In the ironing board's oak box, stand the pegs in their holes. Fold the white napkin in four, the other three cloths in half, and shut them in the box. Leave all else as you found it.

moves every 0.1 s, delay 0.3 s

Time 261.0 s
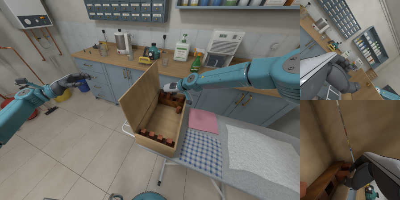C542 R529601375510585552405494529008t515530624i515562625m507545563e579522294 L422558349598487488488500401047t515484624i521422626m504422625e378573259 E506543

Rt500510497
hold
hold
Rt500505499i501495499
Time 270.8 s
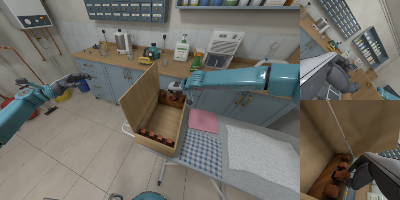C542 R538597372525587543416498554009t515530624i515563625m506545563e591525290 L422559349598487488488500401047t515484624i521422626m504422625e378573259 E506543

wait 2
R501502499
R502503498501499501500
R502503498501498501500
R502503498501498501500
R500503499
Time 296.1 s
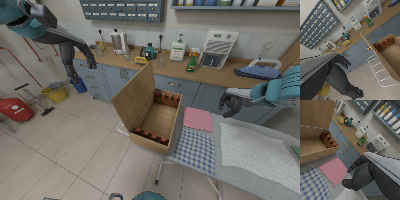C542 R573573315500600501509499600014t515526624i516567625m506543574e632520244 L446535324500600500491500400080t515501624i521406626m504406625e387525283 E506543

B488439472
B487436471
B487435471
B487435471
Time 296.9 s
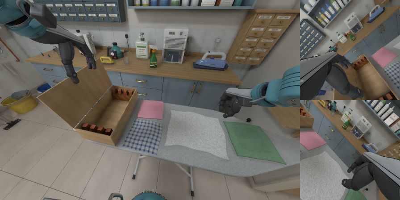C542 R573573315500600501509499600014t515526624i516567625m506543574e629520246 L446535324500600500491500400080t515501624i521406626m504406625e383525283 E506543

B492458481
B494466485
B496475489
B498485493
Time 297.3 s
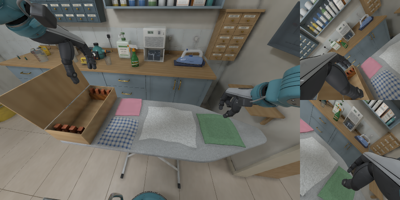C542 R573573315499600501509499600014t515526624i516567625m506543574e631520244 L446535324500600500491500400080t515501624i521406626m504406625e385525283 E506543

hold
hold
hold
hold
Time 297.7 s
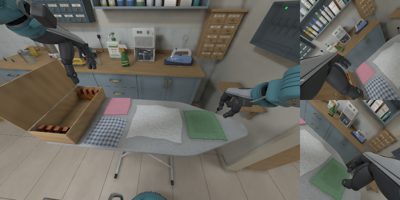C542 R573573315499600501509499600014t515526624i516567625m506543574e629520246 L445535324500600500491500400080t515501624i521406626m504406625e383525283 E506543

hold
hold
hold
Ri500501500
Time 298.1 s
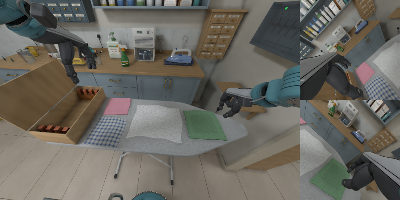C542 R573573315500600501509499600014t515526624i516567625m506543574e629520246 L446535324500600500491500400080t515501624i521406626m504406625e383525283 E506543

Rt500496501i500506501m500500504
Rt499484502i500519502m499505521
Rt500471501i503528501m498527543
Rt500468498i504527498m497552544
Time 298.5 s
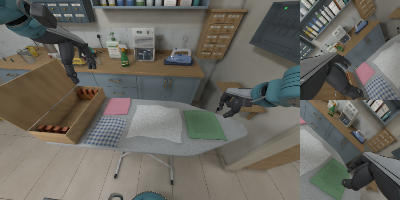C542 R573573315500600501509499600014t515526624i516567626m506543575e630520246 L446535324500600500491500400080t515501624i521406626m504406625e383525283 E506543

Rt500476497i505521497m499552528
Rm500534509
Rm501519500
hold
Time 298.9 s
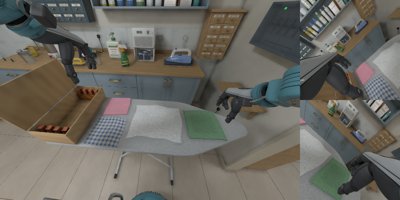C542 R573573315500600501509499600077t515496625i519597626m504579623e630520246 L446535324500600500491500400080t515501624i521406626m504406625e383525283 E506543

Rm500505499
hold
hold
hold
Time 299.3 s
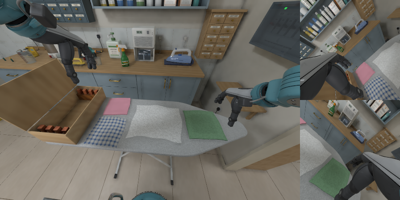C542 R573573315500600501509499600096t515488623i521606624m504605625e630520246 L446535324500600500491500400080t515501624i521406626m504406625e383525283 E506543

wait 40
Rt500503501i500497501m500497500
R498502501t501500500i500500501m500499500 L502504501
R495504503t500501500i500499500 L505509502
R491508506 L508517505
R487511508500501500500t500501500i500498500m500499500 L511523507
R485513509t500501501 L513527508500501500500
R484514509t500502501i500502499m500498500 L514528508
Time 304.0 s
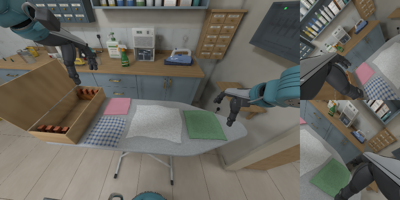C542 R571574316500600501509499600096t515489623i521603625m504605625e628520248 L447538325500600500491500400080t515501624i521406626m504406625e384527284 E506543

R484514510500501500500m500498500 L515528507
R484513510t500503501i500503499m500497500 L515528507
R484513510t500505501m500499500 L514528508500501500500
R484513509t500508502i500501500m500498501 L514528508
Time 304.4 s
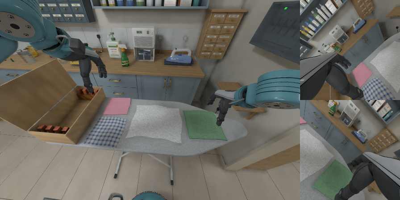C542 R566579319500600501510499600096t515490624i521599626m504604625e625519255 L452548328500600500490500400080t515501624i521406626m504406625e385530286 E506543

R484513509500501500500t500501500i501501499m500498500e486498520 L514528508
R484514510t500501500i500503499m500498500 L514528508
R484514510t500497499i500504499 L514529508
R485514509t500500499i500498499m500497500 L514529508501501500500
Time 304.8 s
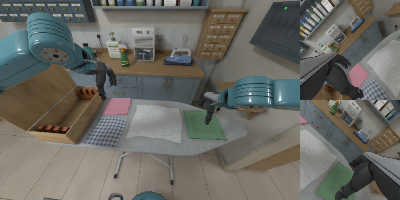C542 R558585324500600500511500599088t515497625i521598627m504601626e618519267 L459561331500600499490499401080t515501624i521406626m504406625e389537290 E506543

R485513509500501500500t500501500i500497500m500499500 L515528507e508511506
R484513509t500501500i500499500m500498500 L515528507
R484514510i500501500 L514528508
R485514510t500504500i500497500m500498500 L514529508500501499500
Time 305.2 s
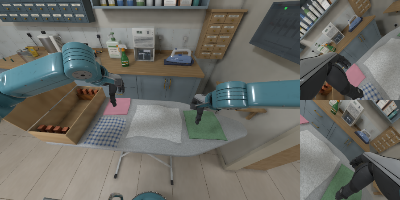C542 R552590327500600500511500599089t515495625i521601626m504599625e613520273 L464572334500600500489500401080t515501624i521406626m504406625e392542293 E506543

R486515508t500501500i500499500m500498500 L514528508
R487515507500501500500t500502500i500496500m500497500 L514528507500501500500
R489516507t500502500i500499500m500498500e488508511 L513528507
R491518506t500500499e488509510 L512529507
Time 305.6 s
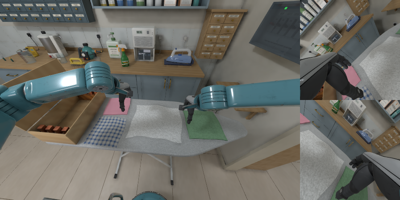C542 R545597332500600500512500599083t515498625i521597626m504597625e605524281 L471585338500600500488500401080t515501624i521406626m504406625e398549296 E506543

R492520505t500501500m500499500e491510508 L510530506
R494521504t500505500i500497500m500497500e492512507 L508531505
R495521503t500501500i500501500m500499500e493513506 L506531504
R495522503t500499500i500499500m500501500e492513506 L505531504
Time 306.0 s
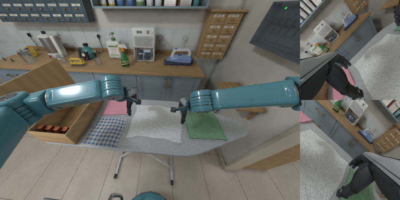C542 R540604334500600500513500599080t515500624i521595626m504595625e600528286 L476597341500600500487500401080t515501624i521406626m504406625e403555297 E506543

R495521502 L504531504
R496520502i500499500m500501500 L503529503
R498515502 L502522502
R499510501 L502513501
